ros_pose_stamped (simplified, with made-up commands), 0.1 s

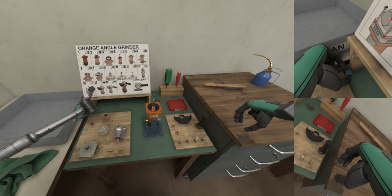R 378 -363 204, 0 0 -100, 100 3 0, 24, tips 15 27 125, 24 66 125, 6 66 126, -10 40 66, -22 39 59. L 602 376 30, 53 -1 -85, 0 -100 1, 13, tips 15 -27 125, 15 -66 125, 6 -44 74, -10 -40 66, -21 -39 60. Base. Head 0 31. Camera 153 0 517, 77 0 -64, 0 -100 0
right_pose: {position: {x: 0.3775, y: -0.3631, z: 0.2038}, orientation: {x: 0.697, y: 0.717, z: 0.003, w: 0.000}}
right_gripper: {position: 0.0238}
right_thumb: {thumb_x: 0.0149, thumb_y: 0.0272, thumb_z: 0.1246}
right_index: {index_x: 0.0237, index_y: 0.0662, index_z: 0.1254}
right_middle: {middle_x: 0.0065, middle_y: 0.0657, middle_z: 0.1256}
right_ring: {ring_x: -0.0097, ring_y: 0.0401, ring_z: 0.0658}
right_little: {little_x: -0.0215, little_y: 0.0392, little_z: 0.0594}
left_pose: {position: {x: 0.6017, y: 0.3759, z: 0.0300}, orientation: {x: 0.961, y: 0.000, z: 0.276, w: 0.003}}
left_gripper: {position: 0.0129}
left_thumb: {thumb_x: 0.0148, thumb_y: -0.0270, thumb_z: 0.1247}
left_index: {index_x: 0.0151, index_y: -0.0661, index_z: 0.1251}
left_middle: {middle_x: 0.0063, middle_y: -0.0437, middle_z: 0.0741}
left_ring: {ring_x: -0.0099, ring_y: -0.0401, ring_z: 0.0662}
left_little: {little_x: -0.0214, little_y: -0.0392, little_z: 0.0595}
base: {forward: 0.0000, left: 0.0000, turn_left: 0.000}
head: {pan: 0.000, tilt: 0.549}

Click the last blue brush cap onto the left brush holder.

right_pose: {position: {x: 0.3774, y: -0.3631, z: 0.2038}, orientation: {x: 0.697, y: 0.717, z: 0.003, w: 0.000}}
right_gripper: {position: 0.0235}
right_thumb: {thumb_x: 0.0148, thumb_y: 0.0273, thumb_z: 0.1245}
right_index: {index_x: 0.0239, index_y: 0.0662, index_z: 0.1257}
right_middle: {middle_x: 0.0065, middle_y: 0.0659, middle_z: 0.1257}
right_little: {little_x: -0.0208, little_y: 0.0390, little_z: 0.0590}
left_pose: {position: {x: 0.6038, y: 0.3749, z: 0.0256}, orientation: {x: 0.961, y: -0.004, z: 0.275, w: 0.003}}
left_gripper: {position: 0.0133}
left_thumb: {thumb_x: 0.0149, thumb_y: -0.0271, thumb_z: 0.1247}
left_index: {index_x: 0.0148, index_y: -0.0664, index_z: 0.1251}
left_middle: {middle_x: 0.0062, middle_y: -0.0437, middle_z: 0.0742}
left_ring: {ring_x: -0.0099, ring_y: -0.0400, ring_z: 0.0663}
left_little: {little_x: -0.0206, little_y: -0.0394, little_z: 0.0592}
